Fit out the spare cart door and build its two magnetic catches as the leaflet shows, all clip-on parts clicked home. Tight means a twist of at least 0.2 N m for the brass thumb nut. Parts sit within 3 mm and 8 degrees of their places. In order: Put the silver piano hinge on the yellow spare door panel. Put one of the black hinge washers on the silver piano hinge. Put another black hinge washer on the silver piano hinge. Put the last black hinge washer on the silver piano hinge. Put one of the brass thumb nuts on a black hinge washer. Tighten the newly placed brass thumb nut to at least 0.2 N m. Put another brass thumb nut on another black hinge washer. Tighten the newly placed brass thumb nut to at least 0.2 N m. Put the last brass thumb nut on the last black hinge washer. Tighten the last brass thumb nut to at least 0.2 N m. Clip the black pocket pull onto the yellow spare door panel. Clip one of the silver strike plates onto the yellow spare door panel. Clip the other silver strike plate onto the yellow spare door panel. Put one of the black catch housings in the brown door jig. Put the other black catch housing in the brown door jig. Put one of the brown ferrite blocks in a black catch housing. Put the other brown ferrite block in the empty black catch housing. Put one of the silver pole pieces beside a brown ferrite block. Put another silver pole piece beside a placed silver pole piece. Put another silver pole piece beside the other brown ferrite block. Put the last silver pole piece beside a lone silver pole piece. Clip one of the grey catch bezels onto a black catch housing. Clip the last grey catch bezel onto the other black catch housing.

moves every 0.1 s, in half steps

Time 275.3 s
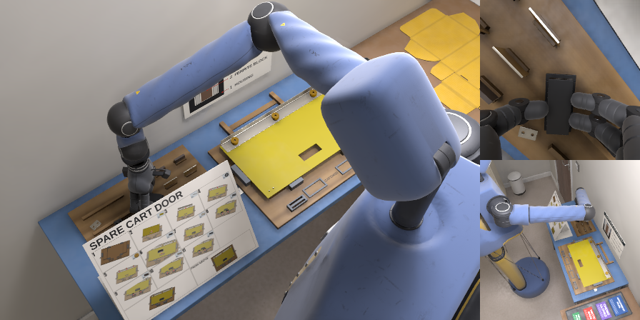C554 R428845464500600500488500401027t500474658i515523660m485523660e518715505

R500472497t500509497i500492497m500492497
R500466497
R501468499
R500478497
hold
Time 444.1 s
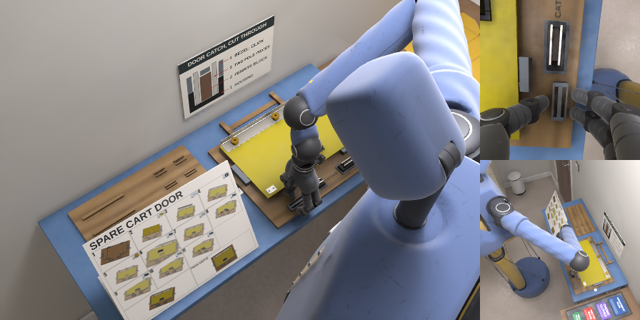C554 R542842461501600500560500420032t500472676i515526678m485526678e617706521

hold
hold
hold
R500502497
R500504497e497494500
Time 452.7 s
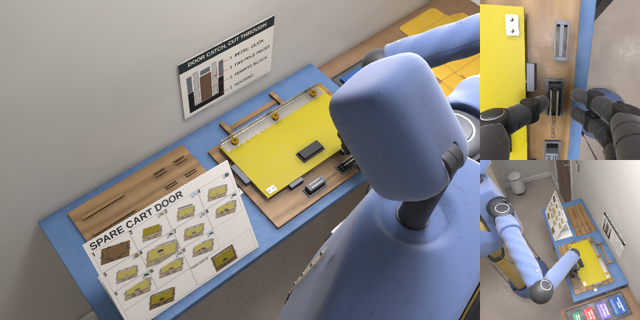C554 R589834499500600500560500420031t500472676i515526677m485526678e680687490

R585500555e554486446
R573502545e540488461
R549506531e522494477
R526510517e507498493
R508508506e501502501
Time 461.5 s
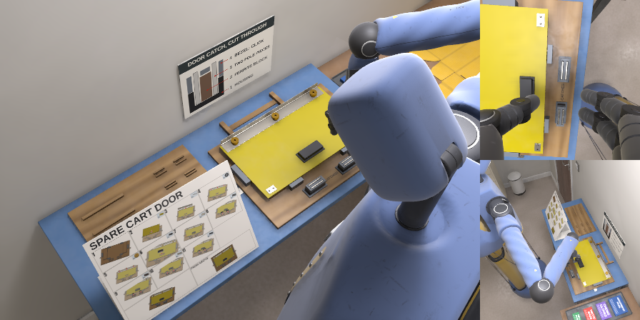C554 R575808493500600500561501421060t500458677i515540678m485540678e677687493

Re503500497
hold
hold
hold
hold
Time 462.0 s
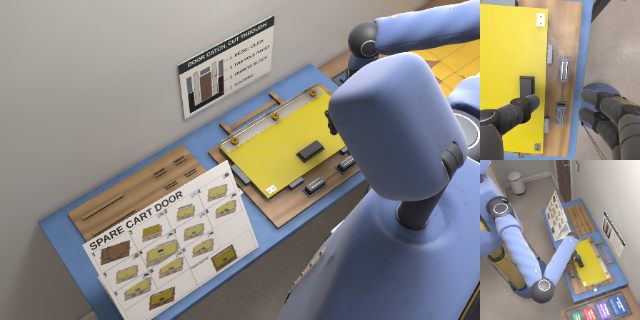C554 R575808493500600500561500421060t500458677i515540678m485540678e676687493

hold
hold
hold
hold
hold
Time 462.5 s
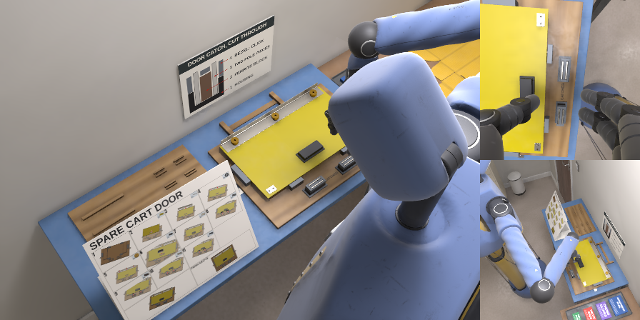C554 R575808493500600500561500421060t500458677i515540678m485540678e676687493

done
